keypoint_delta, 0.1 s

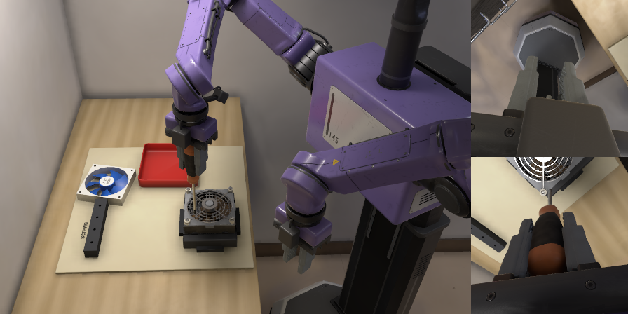R -76 701 817, 0 100 0, 87 1 -50, 30. L 133 765 619, 0 100 0, -68 0 74, 27. Camera 948, 1 64 77, 100 -2 0

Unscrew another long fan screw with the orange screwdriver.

R488499499530500514472500488 L500500500500500500500500500
